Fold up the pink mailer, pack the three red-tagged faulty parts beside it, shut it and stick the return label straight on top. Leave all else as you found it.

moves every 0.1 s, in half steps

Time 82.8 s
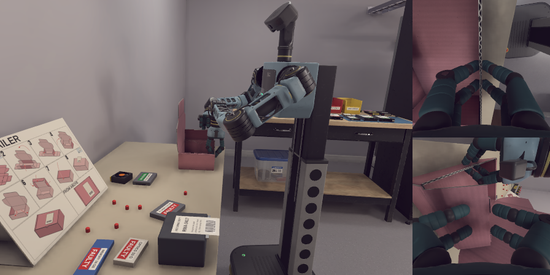C515 R501589598483553417489415448030t519477609i519523610m481523609r481477610e573555688 L514608572496600500600504495000t519506631i519493630m481494631r481506631e532557497

R499564541539490493500t500494504i500505503m500505503r500495503
R496562535538484495500t500480513i500515513m500515513r500485513
R491560520536478495500t500478515i500515513r500486512
R492562501538478497500t500478513i500514511
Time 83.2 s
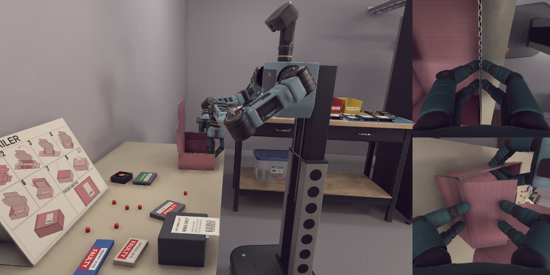C515 R501597604492569428491428431044t519477618i519537622m481537621r481463621e568554688 L515608572496600500600504496000t519505631i519493630m481494631r481506631e532557497

R488572492542480498500t500475507i500505501m500500498r500499498
R487578482546486498500t500479504i500501501m500499500r500501500
R484582479549492499500t500480504i500494498m500496498r500505498
R482572479549496501500t500488500i500491496m500495497r500505497
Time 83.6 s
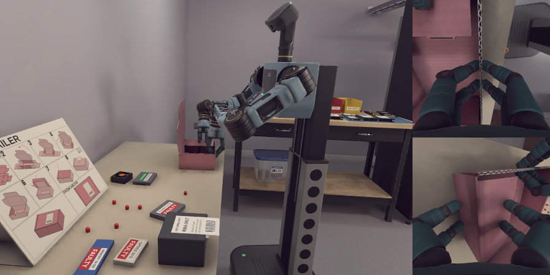C515 R500608602499584446496446416060t519462621i519539622m481536620r481464621e559559682 L515608572496600501600504496000t519506631i519493630m481494631r481506631e533557497

R491546494553500500500t500506493i500499500m500501500r500507493
R496536501553500500500t500512490r500509490
R496534503555500500500t500502500i500498499m500498499r500499500
R497532505555500500500t500498504i500492498m500492498r500500503
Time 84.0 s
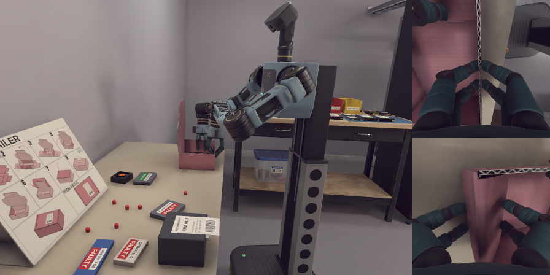C515 R499614602499595468497468405051t519471614i519538622m481537620r481472614e552563675 L514608572496600501600504496000t519505631i519493630m481494631r481506631e532557497

R499528506553500500500t500497504i500490496m500490496r500500503
R500522510549502499500t500503498i500491495m500490495r500505498
R500518512540502499500t500504497
R500514512532500498500
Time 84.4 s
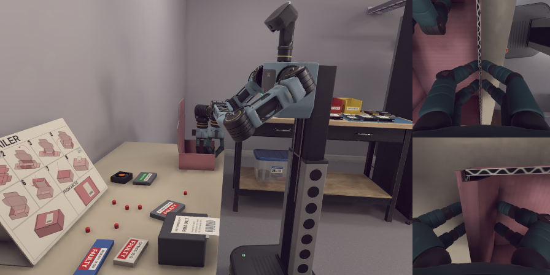C515 R499618604500600494496494400041t519471616i519528617m481528615r481473615e545565668 L514608572496600501600504496000t519505631i519493630m481494631r481506631e532557497

R502510512520500500500t500502498i500497498m500496498r500503498
R502506510512500500500t500503498i500496498m500496498r500504498
Rt500504498i500495497m500495497r500504497
Rt500503498i500495497m500494497r500504497
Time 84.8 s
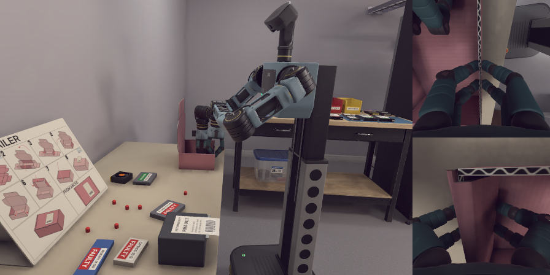C515 R499619606500600504496504400035t519475613i519526614m481525612r481477612e543566666 L514608572496600501600504495000t519506631i519493630m481494631r481506631e532557497

Rt500503498i500494497m500494497r500504497
Rt500505496i500491494m500492495r500506496
Rt500505495i500491493m500492494r500505495
Rt500508494i500488490m500488492r500508494
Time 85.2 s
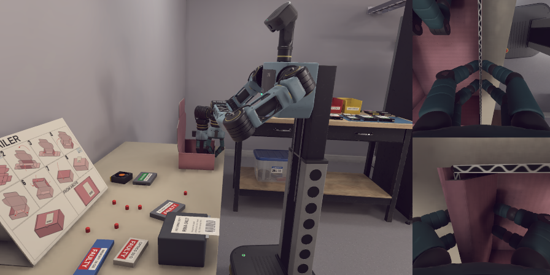C515 R499619606500600504496504400027t519479609i519523612m481522610r481482609e543566665 L514608572496600501600504495000t519506631i519493630m481494631r481506631e532557497

Ri500488491m500488493r500508495
Rm500488493r500508495
hold
Rt500503498i500493496r500507495
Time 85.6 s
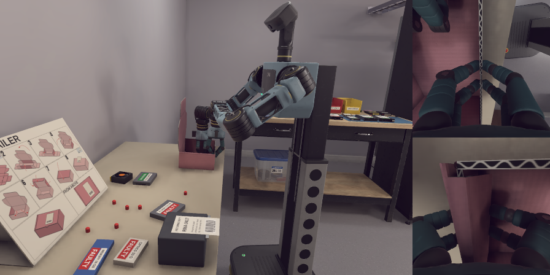C515 R499620606500600504496504400016t519483607i519516606m481516607r481485606e543566666 L515608572496600501600504495000t519506631i519493630m481494631r481506631e532557497

Rt500503497
Rt500504497m500492495r500507495
Ri500495497
Ri500495497r500507495
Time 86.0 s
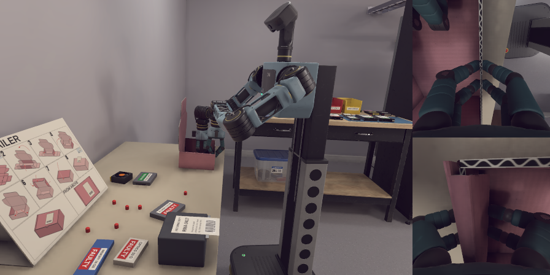C515 R499620606500600504496504400013t519485606i519515606m481515607r481486605e544566666 L515608572496600501600504495000t519506631i519493630m481494631r481506631e532557497

Rt500504496i500495497m500492494r500508495
Ri500495497m500492494
Ri500495497m500492494r500508495
Rt500504495i500495497m500492494
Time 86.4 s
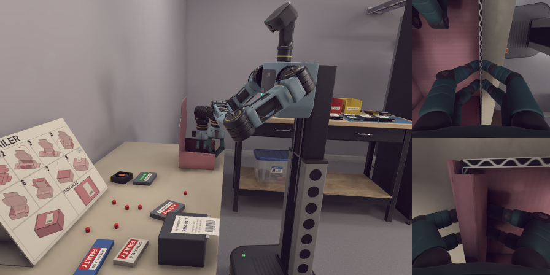C515 R499620606500600504496504400011t519486606i519513606m481513606r481487605e544566666 L515608572496600501600504495000t519506631i519493630m481494631r481506631e532557497

Ri500495497m500492494r500508494
Rt500504495
Ri500496498
Rm500494495
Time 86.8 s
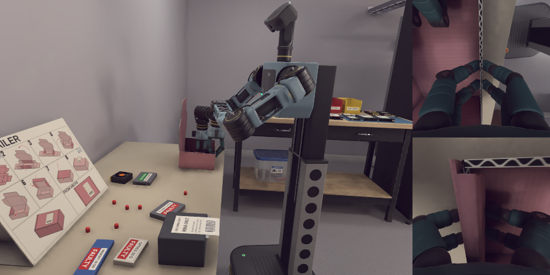C515 R499620607500600504496504400008t519486606i519511605m481511605r481488605e544566666 L515608572496600501600504495000t519506631i519493630m481494631r481506631e532557497

Rt500510494i500492498m500489494r500513493
Rt500510493
hold
Rt500507494
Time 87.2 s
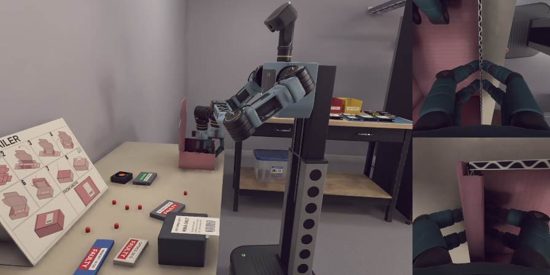C515 R499620607500600504496504400004t519489605i519509606m481510606r481490606e544566666 L514608572496600501600504495000t519506631i519493630m481494631r481506631e532557497

hold
Rr500511491
Li500532476m500533476r500467476
R503496493486500501500t500505496i500496499m500493496r500509494
R501494492462500501500t500504496i500498500m500495497r500507495
R500492490439500501500t500502498i500499500m500497498r500504498
R498490490425500504500t500500499i500500499m500500499r500500499
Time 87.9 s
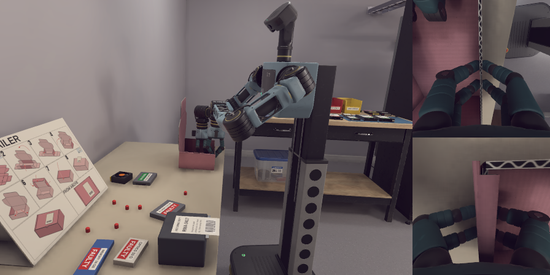C515 R499620606500600493496493400005t519489606i519510608m481510607r481490606e548565671 L514608572496600501600504496000t519506631i519493630m481494631r481506631e532557497

R497490492425500504500t500498500i500501499m500501499r500498500
R497492492430500505500t500501500i500499499m500499499r500499500
R495498495446500504500t500501500i500499499m500499499
R495506497i500499499
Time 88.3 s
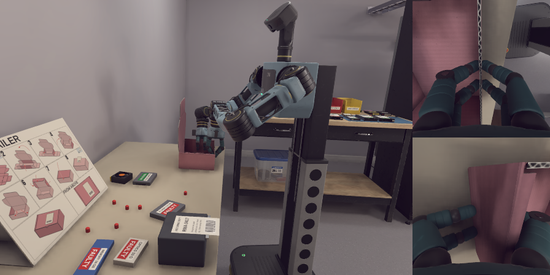C515 R498618604499590456497456410008t519487606i519511608m481512607r481487606e557562679 L514608572496600500600504496000t519505631i519493630m481494631r481506631e532557497

R498514498t500502499r500503499
R498518498t500503499i500498498m500498498
R500522498i500498497m500497497r500504498
R500526498t500499502i500498500m500498500r500500502
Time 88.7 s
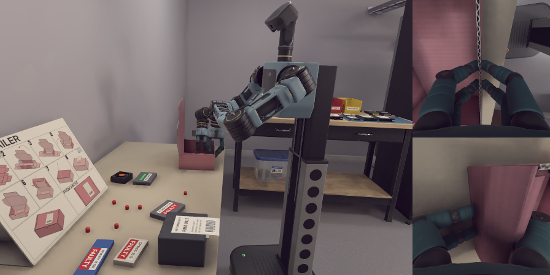C515 R498619604498586448497448414010t519486606i519513608m481513608r481487606e558562679 L514608572496600501600504496000t519505631i519493630m481494631r481506631e532557497

R500528498t500500501i500496499m500496499r500501501
hold
hold
Rm500497499
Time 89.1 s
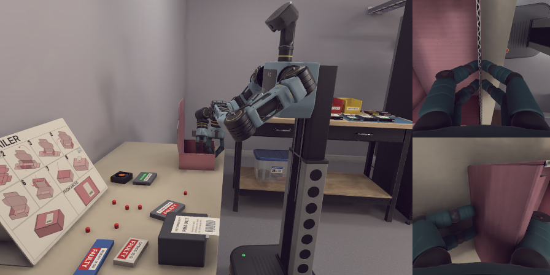C515 R498619604497586449497449414010t519486606i519512608m481513608r481487606e558562679 L514608572496600501600504496000t519505631i519493630m481494631r481506631e532557497

R502516500i500499499m500499499r500501500
R502498500t500499500i500501500m500501500r500499500
R500468502t500497500i500503500m500503500r500497500
R501430506i500502500m500502500r500498500
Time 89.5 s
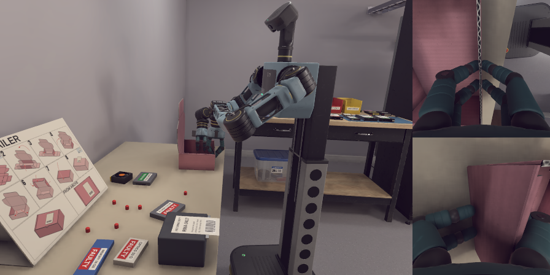C515 R498618604498586449497449414013t519485607i519514608m481514608r481486606e558562679 L514608572496600501600504496000t519505631i519493630m481494631r481506631e532557497

R505398515504508499500r500498500
R513384528520520496500i500501500m500501500
R517384539537534493500t500490505i500514503m500513503r500489505
R521388549549544491500t500487508i500521507m500519507r500485509
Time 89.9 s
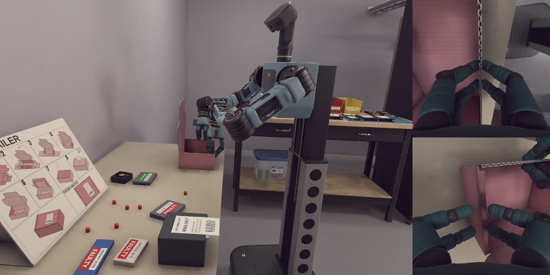C515 R498605606496588452492452413017t519482607i519516609m481517609r481484606e557555684 L514608572496600501600504496000t519505631i519493630m481494631r481506631e532557497

R518410541545542492500t500488507i500516506m500515506r500486508
R513444528532528496500t500493504i500508504m500507504
Ri500502501r500496502
R503490506508506499500
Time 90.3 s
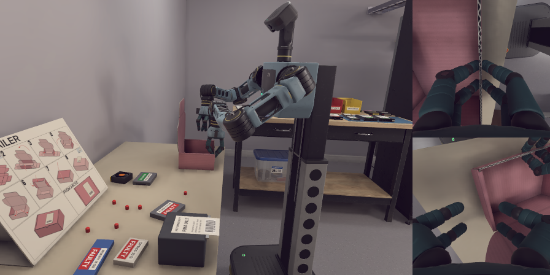C515 R501591613492596474472473408047t519469615i519532615m481532616r481469615e554551685 L514608572496600501600504496000t519505631i519493630m481494631r481506631e532557497

hold
hold
hold
hold
Rt500498503i500502503m500502503r500497503
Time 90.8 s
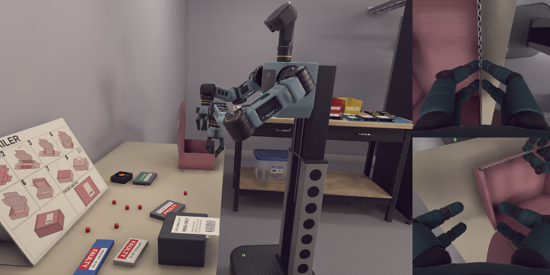C515 R501591614492597475471474408047t519468615i519532615m481532616r481468615e553551685 L514608572496600501600504496000t519505631i519493630m481494631r481506631e532557497

Rt500489510i500511510m500510510r500489510
Rt500477515i500523515m500523515r500477515
Rt500471512i500525513m500525513r500475513
Rt500481506i500521507m500521507r500479507
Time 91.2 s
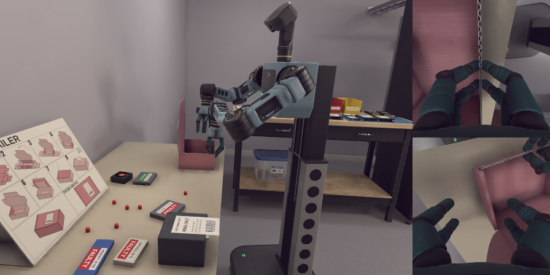C515 R501591614492597475471474408090t519446630i519551629m481552630r481449629e553551685 L514608572496600501600504496000t519505631i519493630m481494631r481506631e532557497

Ri500512502m500513501
Rt500495500i500508500m500508500r500492500
hold
Rm500502500 Lt500483490i500531477m500531478r500469477
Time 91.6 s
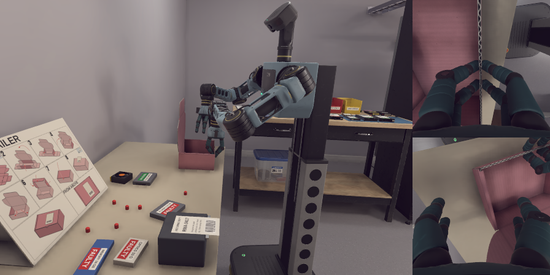C515 R501591614492597475471474408112t519434631i519565631m481566631r481435631e553551685 L514608572496600501600504496000t519505631i519493630m481494631r481506631e532557497

Lt500492496i500516491m500516491r500484491
Lt500501500i500499500m500499500r500501500
Lt500503500i500497500m500497500r500503500
R502500498 Lt500505500i500496500m500496500r500505500
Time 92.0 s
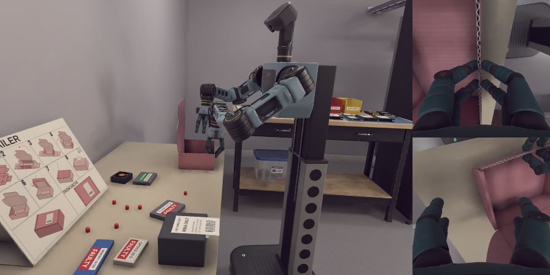C515 R501591614492597475471474408112t519433631i519566631m481566631r481434631e553551685 L514609572496600500600504495002t519508631i519490631m481491631r481508631e532557497

Lt500513500i500489500m500489500r500512500
Lt500520500i500479500m500480499r500520500
Lt500516500i500485500m500484499r500516500
Lt500509500i500491500m500490500
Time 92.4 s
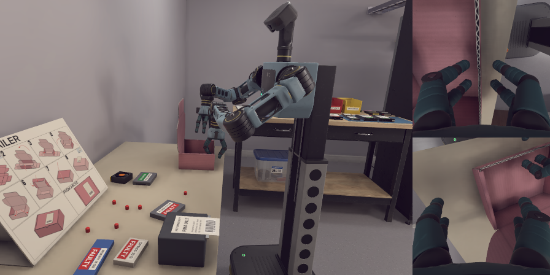C515 R501591614492597475471474408112t519433631i519566631m481566631r481434631e553551685 L514609572497600500600503495034t519525631i519475631m481476631r481524631e533557497

hold
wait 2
Lt500501500i500498500m500499500r500502500
R503496518506500499500 L502472498t500502500m500498500e492486499
R502492546513500495500 L502430498e482472501
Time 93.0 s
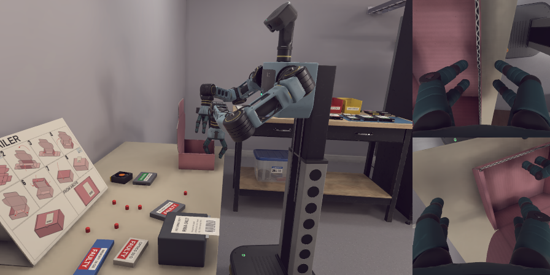C515 R501591614492597476471475408112t519433631i519566631m481566631r481434631e553551685 L514609572497600500600503495041t519529631i519471631m481472631r481529631e533557497

R503486573523500494500 L494408477500502500500t500503500i500497500m500497500r500503500
R502484589529500491500 L483414442500506500500t500501500i500498500m500498500r500502500
R503482595531500490500 L472440405500508498500t500504500i500496500m500496500r500504500
R503482595533500490500 L463462379500512498500t500501500i500498500m500498500r500502500
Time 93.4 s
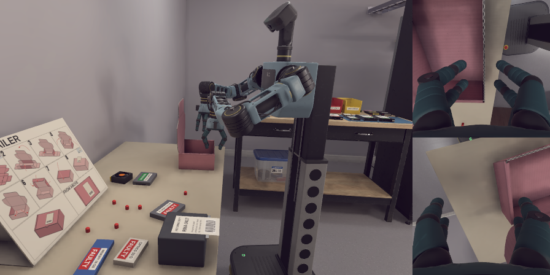C515 R501589627496599488470488405112t519433631i519566631m481566631r481434631e554545689 L512596566497600501600503493046t519531631i519469631m481469631r481531631e531552491

R502484577527500493500 L459478363498512498500t500505500i500495500m500495500r500505500
R503490550 L457486357498514498500t500501500i500499500m500499500r500501500
L455490358498514498500t500505500i500495500m500495500r500505500
L455494358498514498500t500501500i500499500m500499500r500501500
